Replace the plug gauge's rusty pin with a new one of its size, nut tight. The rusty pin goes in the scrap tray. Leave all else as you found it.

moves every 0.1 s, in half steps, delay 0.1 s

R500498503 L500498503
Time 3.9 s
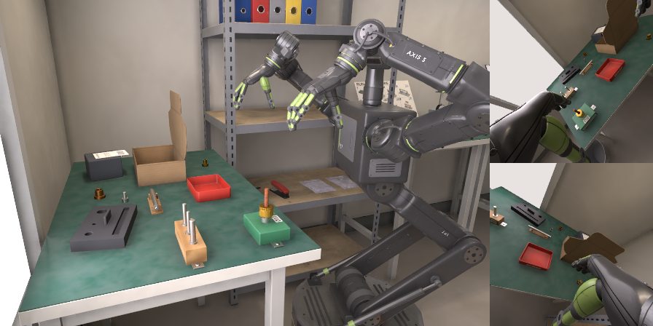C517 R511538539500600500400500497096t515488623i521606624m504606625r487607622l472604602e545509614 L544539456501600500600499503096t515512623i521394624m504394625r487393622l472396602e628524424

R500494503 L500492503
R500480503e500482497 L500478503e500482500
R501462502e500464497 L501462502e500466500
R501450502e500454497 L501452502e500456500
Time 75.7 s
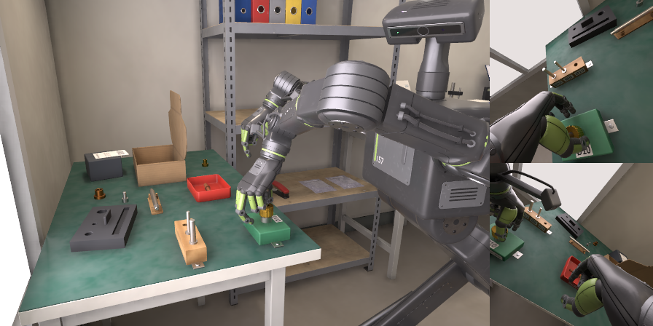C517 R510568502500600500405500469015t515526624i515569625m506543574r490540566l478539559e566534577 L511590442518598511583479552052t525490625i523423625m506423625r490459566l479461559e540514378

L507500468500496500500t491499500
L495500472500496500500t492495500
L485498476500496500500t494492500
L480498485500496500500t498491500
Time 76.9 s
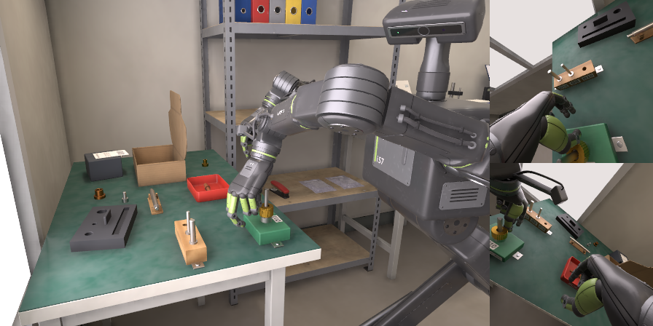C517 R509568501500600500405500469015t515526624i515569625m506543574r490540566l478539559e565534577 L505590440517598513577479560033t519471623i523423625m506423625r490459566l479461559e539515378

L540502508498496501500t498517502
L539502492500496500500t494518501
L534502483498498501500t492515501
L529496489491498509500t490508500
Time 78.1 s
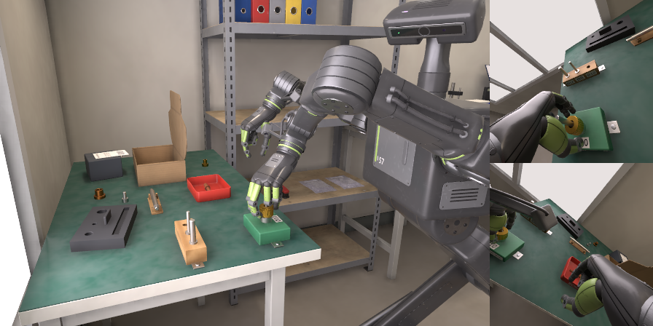C517 R510568501500600500405500469015t515526624i515569625m506543574r490540566l478539559e565534577 L515588444500600500577500564046t514484624i523423625m506423625r490459566l479461559e540509390

hold
L503496500t500489500i500511500m501511500
L506496501
L504496499500502500500t500489500i500511500m500511500
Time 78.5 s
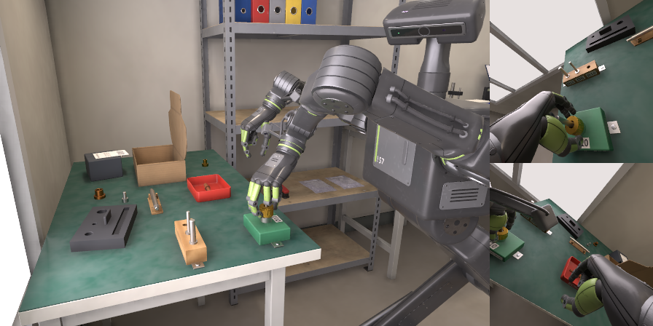C517 R510568501500600500405500469015t515526624i515569625m506543574r490540566l478539559e565534577 L515588444500600500577500564030t515477624i524431625m507431625r490459566l479461559e540508390

L503498498500504500500t501494498i500501499m500500499r500500499
L503498498501506502500t502480493i499507497m499506496r500500497l500500498
L503498498501508502500t503467487i498514495m499513494
L500496497498512501500t503467487i498517495m499514494r500500497l501500497
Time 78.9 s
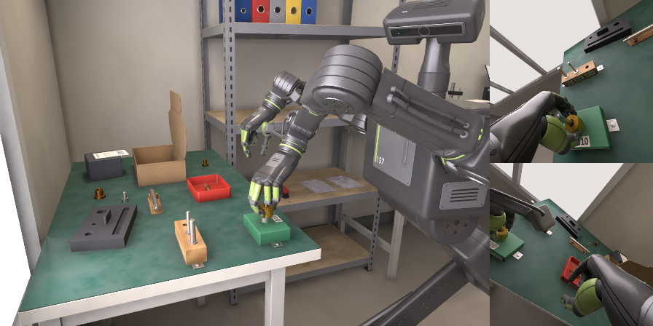C517 R510568501500600500405500469015t515526624i515569625m506543574r490540566l478539559e565534577 L515588444500600500580500561026t515473623i524432625m506432624r490460564l479461558e540508389

L500496497500520500500t504466486i498520494m500517494r500500497
L500496497500538500500t503465486l501499498
L500496497500560500500t503468488i497518495m500515495r500500497l500500498e512492452
L500498497500574500500t502470489i497515495m499512495l500500498
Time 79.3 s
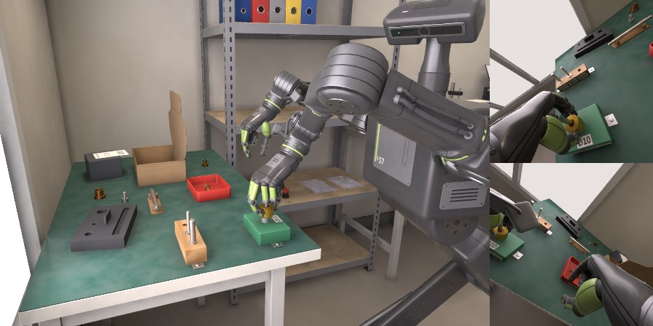C517 R510568501500600500405500469015t515526624i515569625m506543574r490540566l478539559e565534577 L515588444500600500590500543025t515473624i525433625m507433624r490460561l479460555e541508386

L500498497500580500500t502475492i498513497m499510497r500499497l500500498
L500498497500582500500t501472490i499514496m500511496r500499497l500499498e521508423
L500498497500582500500t501470489i498516495m500512495l500499498
L500498497500580500500t499468487i498518494m500512495r500499498
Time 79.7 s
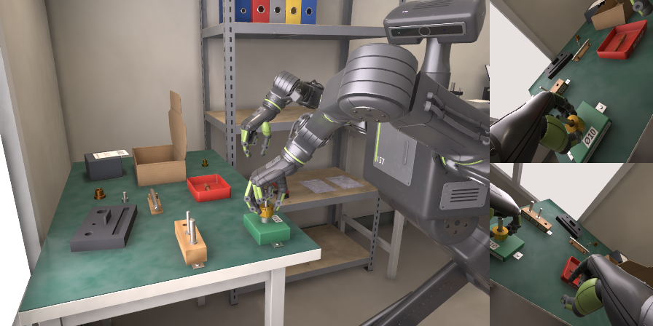C517 R510568501500600500405500469015t515526624i515569625m506543574r490540566l478539559e565534577 L515588444500600499599500485025t519473624i524432625m506434624r490459558l478460552e545508371

L500498497500580500500t497469488i498517494l500499499e526512440
L502498499500570500500t495470488m500511495r500499499
L503498500500486500500t493470488r500499499
hold
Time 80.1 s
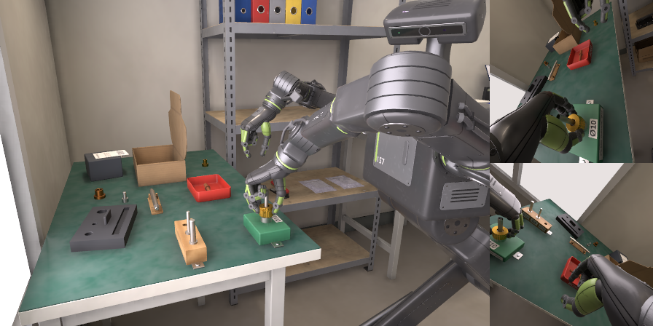C517 R510568501500600500405500469015t515526624i515569625m506543574r490540566l478539559e565534577 L515588443501600499586499449024t521472624i524431625m505435624r490458556l478458551e548511360

hold
hold
hold
L498498497501500502500t496477493i498513497m501509497
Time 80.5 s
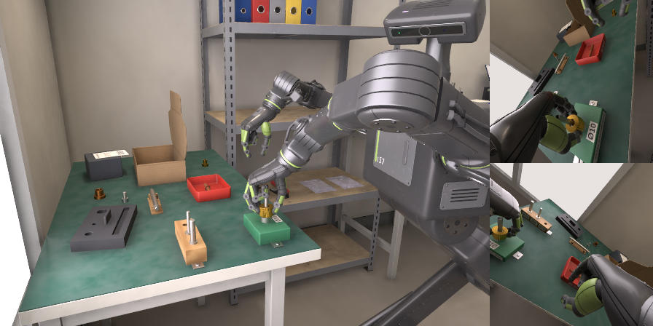C517 R510568501500600500405500469015t515526624i515569625m506543574r490540566l478539559e565534577 L515588444500600499590499457024t518473624i524432625m505434624r490457556l478458551e548510361

L498498497501498502500t498492498i499504499m500503499
L498498497503492500500t500501500i500499500m500499500
L498498497501486502500t500502500i500497500m499496500
L498498497500470500500t500504500i500495500m500494500
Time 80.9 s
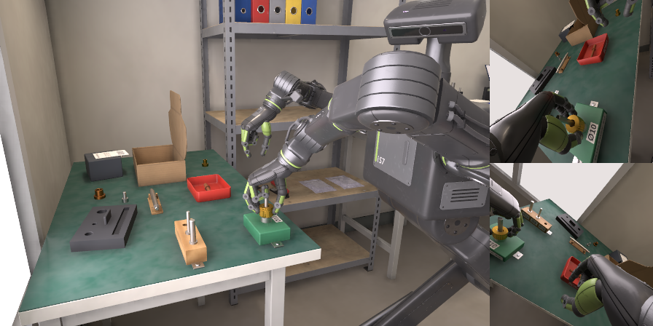C517 R510568501500600500405500469015t515526624i515569625m506543574r490540566l478539559e565534577 L515588444500600501592500460028t518476624i525431625m505434624r490457556l478458551e548511361

L500498497500456500500t498508500i500490500m500491501r500500503l501502502
L502498499500468500500t497508500i499495500m501493501r500501504l501503503
Lt497505500r500502507l500502505
Lt499501500r500501504
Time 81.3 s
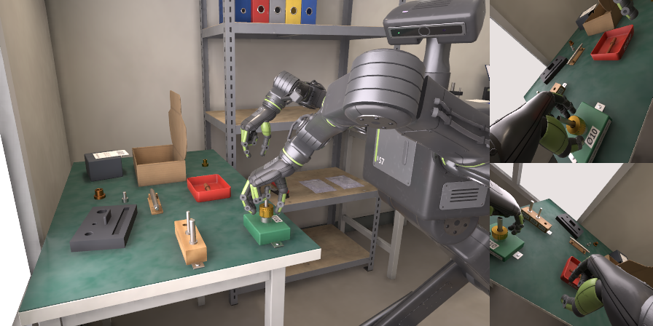C517 R510568501500600500405500469015t515526624i515569625m506543574r490540566l478539559e565534577 L515587444500600500598500482044t516484624i524423625m506425625r490458559l479461554e545510367

Lt500499500r500500504l500500502
L504498499t500492500i500505500m500506500r500501504l501500504
L507498503t500487500i500512500m500512500
L508498504m500511500
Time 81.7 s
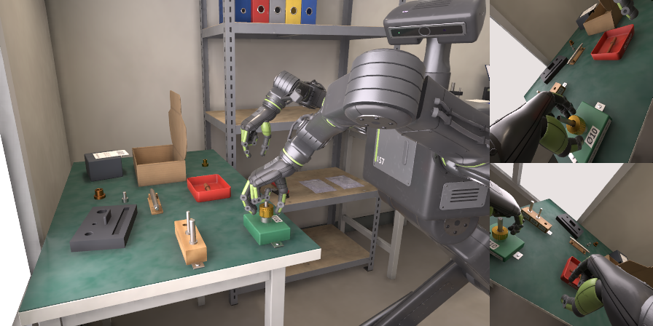C517 R510568501500600500405500469015t515526624i515569625m506543574r490540566l478539559e565534577 L515587444500600500598500482038t515480624i524427625m506427625r490460565l479461558e545510367

L507498503500502500500t500497499i500501499m500501499
L504498499500504500500t502486496i499505498m500504497r500499498l500499498
L504498499500506500500t504472490i498512496m500512494r500500497l500500497
L504498499500510500500t504466486i498518495m500517493
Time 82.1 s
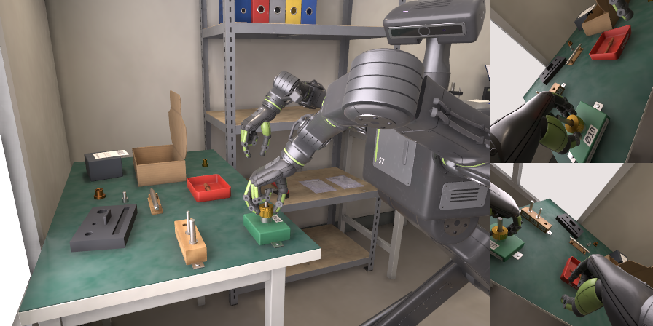C517 R510568501500600500405500469015t515526624i515569625m506543574r490540566l478539559e565534577 L516588444500600500598500480027t515473624i524431625m506432625r490460565l479461559e545510367

L502496499500518500500r500500497l501500497
L502496499500526500500t504466486i498520494m499519493r500500497
L503496500500542500500m499518493r500500497l501499498e514504468
L503498500500554500500r500500497l500500498
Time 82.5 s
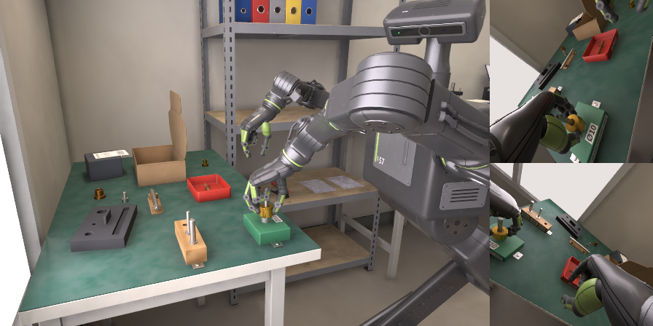C517 R510568501500600500405500469015t515526624i515569625m506543574r490540566l478539559e565534577 L516588444500600500594500466025t517472624i524431625m506434625r491460561l479461555e546511364

L503498500502560499500t500465485m500516493l500500498e519506464
L504498502502560499500r500499497l500500498
L504496502501546502500t494466485i497521493l500499498
L503498500500482500500
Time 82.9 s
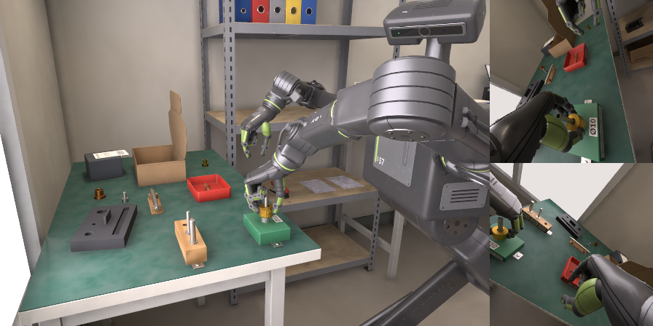C517 R510568501500600500405500469015t515526624i515569625m506543574r490540566l478539559e565534577 L515588443500600499573500432022t525471623i524431625m504437624r491460558l479460553e550512357

Lt489467485m501513494r499499499
hold
Lt491466485r499499499l500499499
hold
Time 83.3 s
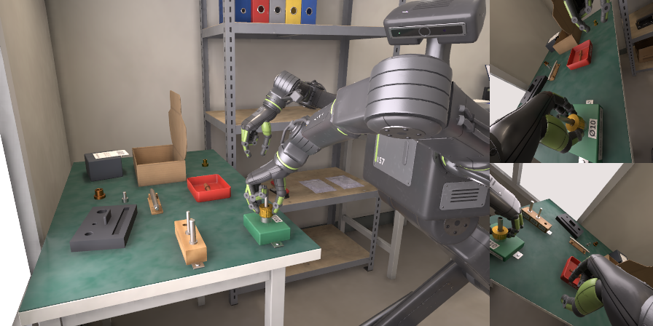C517 R510568501500600500405500469015t515526624i515569625m506543574r490540566l478539559e566534577 L515588444500600499581500441023t522472624i524431625m504436625r490459557l479459552e549512358

Lt496481494i499512497m501508497
L502498499503498500500t500498500i500501500m500501500l500501501
L502498499503496500500t500502500i500498500m500498500r500500501
Lt500503500i500496500m500496500
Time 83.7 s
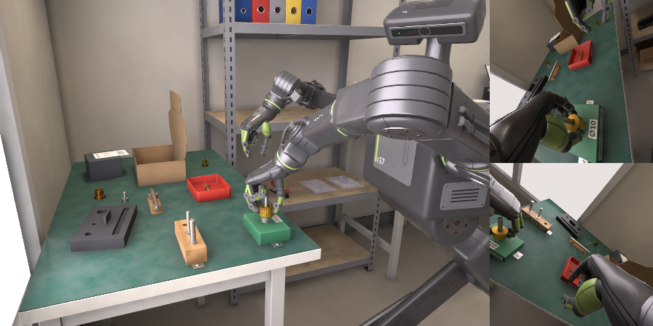C517 R510568501500600500405500469015t515526624i515569625m506543574r490540566l478539559e565534577 L515587444500600500582500442025t522473624i524430625m504435625r490458556l478459551e549512358

L502500499500496500500t498510500i500491500m500490500r500500502l501500501
Lt495520500i500483500m501480500l500500503
L503486498500496500500t494516500i500489500m501484500r500501506l500501503
L503462498t495508500m502492500l501502503
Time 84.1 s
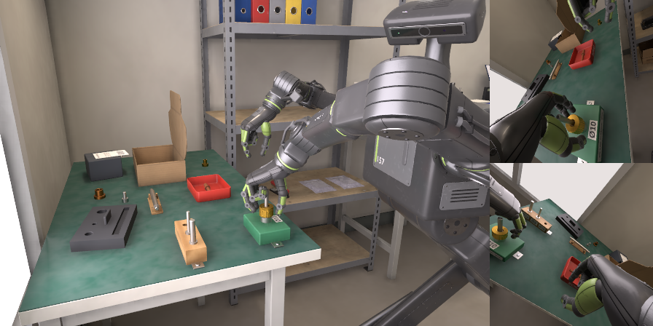C517 R510568501500600500405500469015t515526624i515569625m506543574r490540566l478539559e565534577 L515588444500600500583500444054t519488625i524417626m505420625r490459559l478460554e549512358

L503436500m501499500r500500504l501502503
L502418503t499499500r500500502l501501503e526456499
L504414492t499499500r500500502e535456490
L511418467500498500500r500500502e545468470
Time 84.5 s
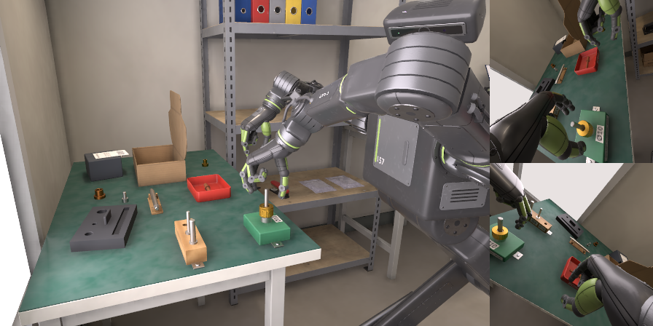C517 R510568501500600500405500469015t515526624i515569625m506543574r490540566l478539559e565534577 L515571443500600500584500445060t516491624i524415625m506416625r490459564l479462558e555503357

L517432444502494499500r500500502l500500501e553484450
L521452423502492499500e561496437
L523466415500492500500l500499501
L523472415500492500500
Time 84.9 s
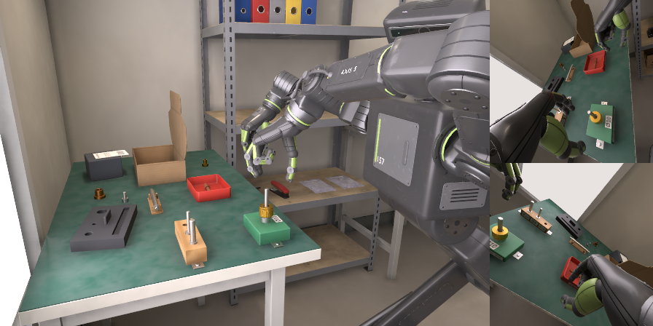C517 R510568501500600500405500469015t515526624i515569625m506543574r490540566l478539559e565534577 L518561431500600501586500449060t515491624i524415625m506416625r490460566l478462559e564502348

L520474424500494500500
L518478438499494498500
L511484457499496498500
L505492479
